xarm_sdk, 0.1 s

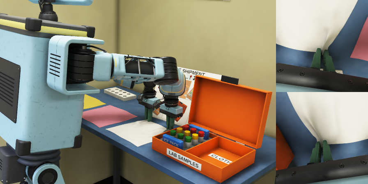R 556 -148 14, 0 1 -100, -1 100 1, 7. L 561 14 14, -1 0 -100, -1 100 0, 9. Base. Camera -541 -1171 636, 63 73 -28, 76 -65 2
right.set_servo_cartesian([556.2, -147.9, 13.6, 179.6, 0.2, -179.7])
right.set_gripper_position(54)
left.set_servo_cartesian([561.1, 14.4, 13.6, 179.8, -0.3, -179.3])
left.set_gripper_position(67)
base.move(0.0, 0.0, 0.0)

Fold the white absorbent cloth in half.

right.set_servo_cartesian([556.5, -144.5, 10.6, 179.6, 0.2, -179.7])
right.set_gripper_position(15)
left.set_servo_cartesian([560.9, 10.6, 11.6, 179.8, -0.4, -179.3])
left.set_gripper_position(28)
base.move(0.1, -0.2, 0.0)
